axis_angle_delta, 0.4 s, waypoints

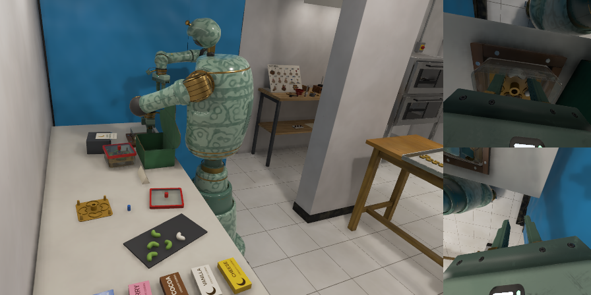R 422 -340 220, 1 0 -100, 88 -48 0, 31. L 398 -99 24, 0 0 -100, -49 87 0, 45. Base. Camera -213 1455 715, 11 -91 -40, -98 -16 10

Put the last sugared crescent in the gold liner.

right position: 0.0 0.0 0.0
left position: 0.0 0.0 2.5; rotation: -0.64 -0.40 0.65 0.1; gripper: 5.3
base: 0.0 0.0 0.0
